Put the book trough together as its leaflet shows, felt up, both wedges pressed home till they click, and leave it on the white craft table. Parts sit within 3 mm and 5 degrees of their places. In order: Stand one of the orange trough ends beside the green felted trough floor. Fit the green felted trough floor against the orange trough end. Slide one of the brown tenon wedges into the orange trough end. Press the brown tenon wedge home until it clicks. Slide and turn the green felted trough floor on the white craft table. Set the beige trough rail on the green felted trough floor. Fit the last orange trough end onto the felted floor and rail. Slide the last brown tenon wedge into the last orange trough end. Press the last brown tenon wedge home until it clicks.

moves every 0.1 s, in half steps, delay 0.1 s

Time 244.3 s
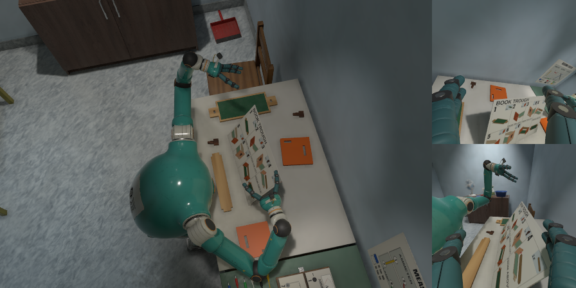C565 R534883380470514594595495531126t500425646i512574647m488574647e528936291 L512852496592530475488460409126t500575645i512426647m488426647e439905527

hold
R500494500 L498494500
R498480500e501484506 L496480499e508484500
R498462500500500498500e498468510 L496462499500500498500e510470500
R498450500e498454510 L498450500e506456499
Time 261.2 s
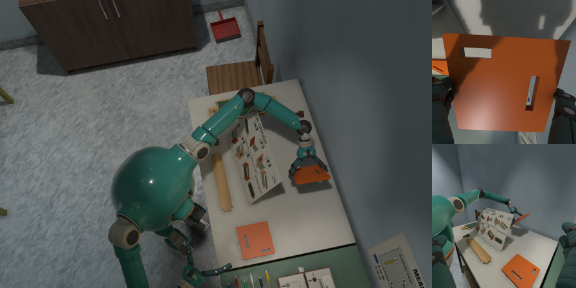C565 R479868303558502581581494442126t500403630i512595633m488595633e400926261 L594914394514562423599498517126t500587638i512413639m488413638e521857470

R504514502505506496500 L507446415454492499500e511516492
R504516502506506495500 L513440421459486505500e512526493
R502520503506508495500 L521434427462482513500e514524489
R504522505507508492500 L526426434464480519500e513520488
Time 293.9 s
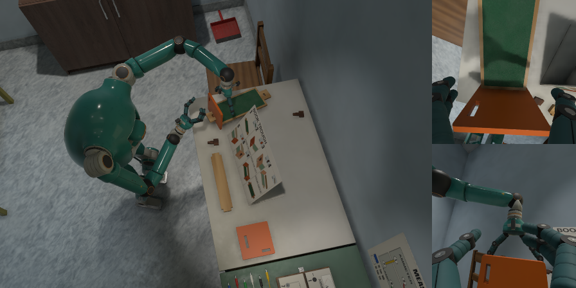C565 R461906491560447559565489424064t500455644i512536636m488536637e392943388 L496925511493600498544501410126t500587638i512415640m488416640e441863558

R505500457480472522500t500505493
R505504461481476524500t500504494
R504504467482478522500t500503497e443534511
R505508471486484522500t500501502i500498499m500498499e428550555
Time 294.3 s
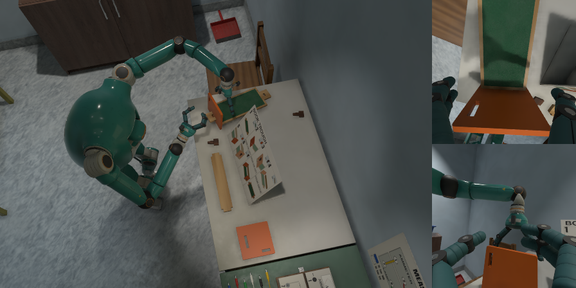C565 R462906482554466577580492441053t500464634i512534634m488534633e386944380 L496925511493600498544501410126t500587638i512415640m488416640e441863558

R511516473487490524500t500498502i500500499m500499500e451532546
R513518474485492524500t500500499
R515520474483492528500t500501496i500501500m500501500
R524530467481496541500m500501500
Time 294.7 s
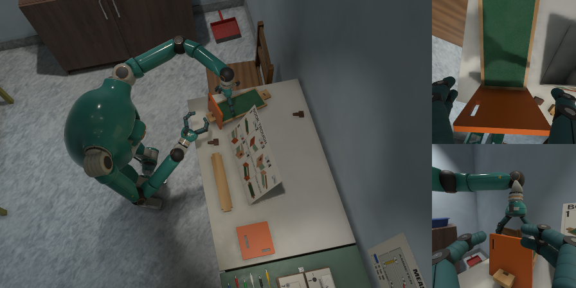C565 R464910477551484584586501448052t500464634i512534633m488533633e381948385 L496925511493600498544501410126t500587638i512415640m488416640e441863558

R534538462476498551500
R537544457472498556500
R539546457472500556500
R536544460472500556500
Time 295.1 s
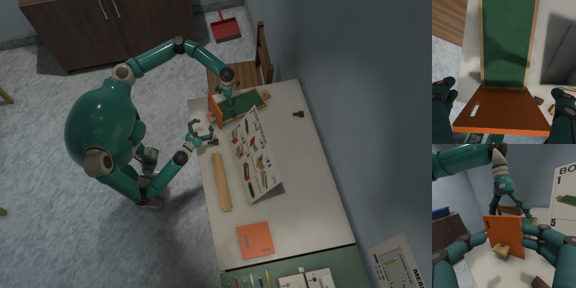C565 R471919468549519585582524448052t500465632i512534633m488534633e390943382 L496925511493600498544501410126t500587638i512415640m488416640e441863558

R532542466472504556500
R521540475472514550500
R511538487469522544500
R500536498466532538500
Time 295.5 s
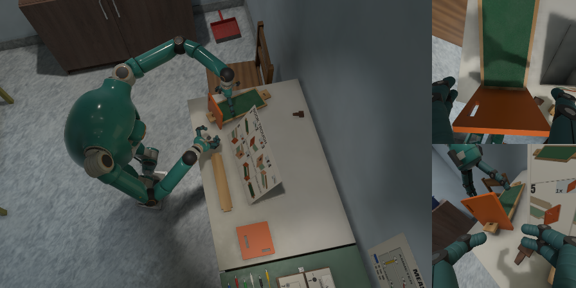C565 R477928461541549577568540438052t500465632i512534633m488534633e400936380 L496925511493600498544501410126t500587638i512415640m488416640e441863558

R495532505466540534500
R493532507466542532500
R495530509466540532500
R499530508466536534500
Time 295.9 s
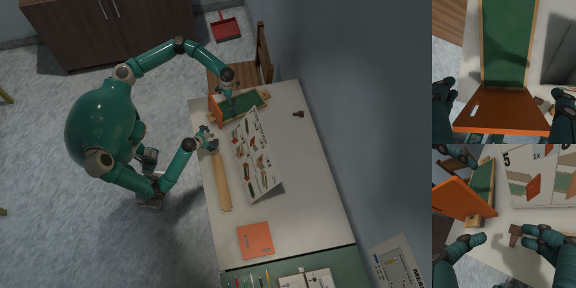C565 R476937461540580545532534412052t500465632i512534633m488534633e411929390 L496925511493600498544501410126t500587638i512415640m488416640e441863558

R505530511466530536500
R516530514466520540500
R522526518471508542500
R524522517474502539500
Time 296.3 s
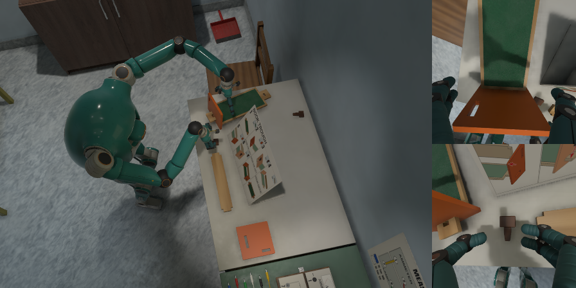C565 R477943462524595519509517402052t500465632i512534633m488534633e419921402 L496925511493600498544501410126t500587638i512415640m488416640e441863558

R524518515478500535500
R520516512483500528500
R515512508488500522500
R508508503493500511500
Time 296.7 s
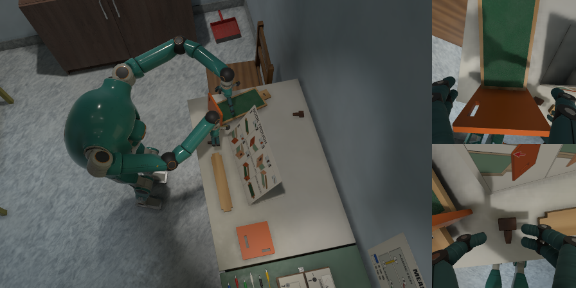C565 R481948466496600501505502400052t500465632i512534633m488534633e427902420 L496925511493600498544501410126t500587638i512415640m488416640e441863558

hold
hold
hold
hold
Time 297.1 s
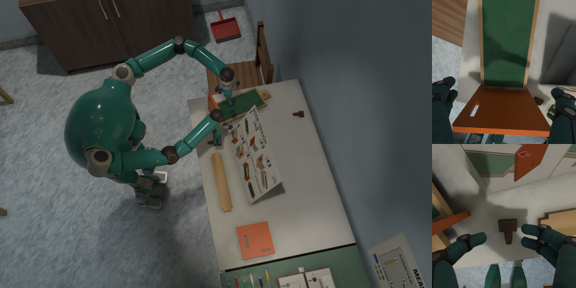C565 R482948466493600500505500400052t500465632i512534633m488534633e427901421 L496925511493600498544501410126t500587638i512415640m488416640e441863558

R498514496
R495530491500498500500
R495544489
R495546493
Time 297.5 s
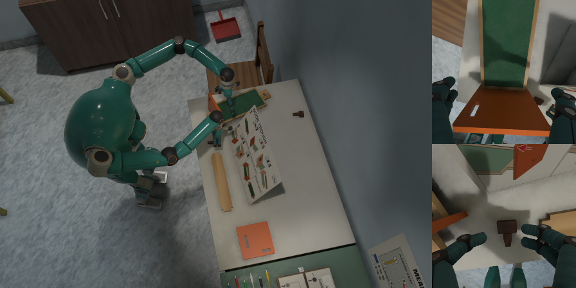C565 R481952465493600500506500400052t500465632i512534633m488534633e426904420 L496925511493600498544501410126t500587638i512415640m488416640e441863558

R496540496
R498526498
R500514500
Ri500500501
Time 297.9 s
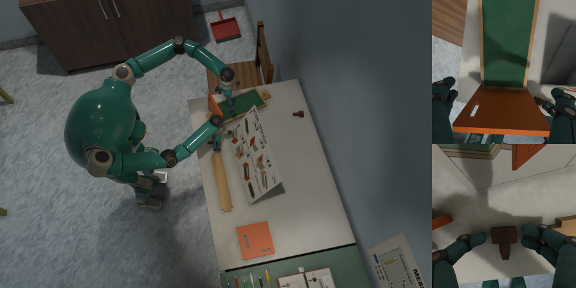C565 R480959464493600500506500400052t500465632i512534632m488534633e425907419 L496925511493600498544501410126t500587638i512415640m488416640e441863558

Rt500500501
R500506500500498502500t500504499i500495499m500496498
Rt500512498i500487499m500488498
Rt500512498m500488498
